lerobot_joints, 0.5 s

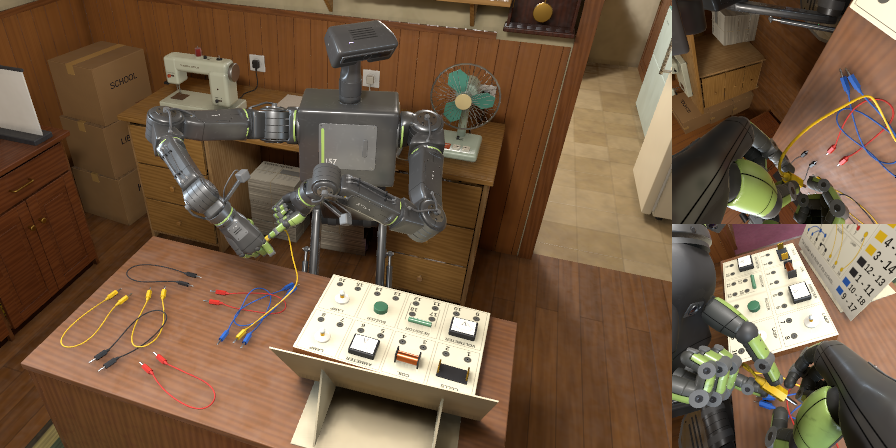R joints 113 57 -119 98 137 -65 0, 402 -190 980, -63 24 -74, 66 66 -35, 12, tips 18 28 107, 18 66 108, 7 44 74, -10 40 64, -22 40 58. L joints 69 2 -56 93 88 -86 -121, 395 -169 1005, 36 -73 -59, 88 4 48, 0, tips 15 -35 124, 18 -56 126, 6 -45 63, -10 -43 56, -22 -41 51. Torso joints 381. Base. Camera 1494 65 1827, -81 -6 -58, -8 100 1
{"right_j1.pos": 113.1, "right_j2.pos": 56.5, "right_j3.pos": -118.9, "right_j4.pos": 98.1, "right_j5.pos": 137.2, "right_j6.pos": -65.1, "right_j7.pos": -0.1, "right_grip.pos": 13, "right_thumb_x.pos": 17.6, "right_thumb_y.pos": 27.9, "right_thumb_z.pos": 106.5, "right_index_x.pos": 17.7, "right_index_y.pos": 66.2, "right_index_z.pos": 108.0, "right_middle_x.pos": 6.6, "right_middle_y.pos": 43.8, "right_middle_z.pos": 73.5, "right_ring_x.pos": -10.1, "right_ring_y.pos": 40.1, "right_ring_z.pos": 63.7, "right_little_x.pos": -21.7, "right_little_y.pos": 39.7, "right_little_z.pos": 57.9, "left_j1.pos": 68.6, "left_j2.pos": 1.8, "left_j3.pos": -56.2, "left_j4.pos": 93.1, "left_j5.pos": 87.9, "left_j6.pos": -86.4, "left_j7.pos": -121.1, "left_grip.pos": 0, "left_thumb_x.pos": 15.4, "left_thumb_y.pos": -35.0, "left_thumb_z.pos": 123.9, "left_index_x.pos": 18.0, "left_index_y.pos": -56.0, "left_index_z.pos": 126.0, "left_middle_x.pos": 6.4, "left_middle_y.pos": -45.0, "left_middle_z.pos": 62.8, "left_ring_x.pos": -10.1, "left_ring_y.pos": -42.7, "left_ring_z.pos": 56.1, "left_little_x.pos": -21.6, "left_little_y.pos": -41.5, "left_little_z.pos": 51.0, "t1.pos": 381.0, "forward.pos": 0.0, "left.pos": 0.0, "turn_left.pos": 0.0}

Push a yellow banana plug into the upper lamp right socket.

{"right_j1.pos": 104.0, "right_j2.pos": 51.3, "right_j3.pos": -117.0, "right_j4.pos": 84.3, "right_j5.pos": 130.1, "right_j6.pos": -59.1, "right_j7.pos": -24.9, "right_grip.pos": 13, "right_thumb_x.pos": 18.1, "right_thumb_y.pos": 27.7, "right_thumb_z.pos": 106.5, "right_index_x.pos": 17.8, "right_index_y.pos": 66.5, "right_index_z.pos": 108.1, "right_middle_x.pos": 6.6, "right_middle_y.pos": 44.0, "right_middle_z.pos": 73.3, "right_ring_x.pos": -10.1, "right_ring_y.pos": 40.1, "right_ring_z.pos": 66.0, "right_little_x.pos": -20.8, "right_little_y.pos": 39.7, "right_little_z.pos": 59.2, "left_j1.pos": 70.1, "left_j2.pos": 4.4, "left_j3.pos": -56.5, "left_j4.pos": 96.2, "left_j5.pos": 86.5, "left_j6.pos": -88.5, "left_j7.pos": -106.6, "left_grip.pos": 0, "left_thumb_x.pos": 20.3, "left_thumb_y.pos": -56.2, "left_thumb_z.pos": 115.8, "left_index_x.pos": 20.4, "left_index_y.pos": -32.6, "left_index_z.pos": 115.6, "left_middle_x.pos": 6.5, "left_middle_y.pos": -45.0, "left_middle_z.pos": 62.7, "left_ring_x.pos": -10.2, "left_ring_y.pos": -42.9, "left_ring_z.pos": 55.8, "left_little_x.pos": -20.9, "left_little_y.pos": -40.6, "left_little_z.pos": 51.7, "t1.pos": 383.2, "forward.pos": 0.0, "left.pos": 0.1, "turn_left.pos": 0.0}
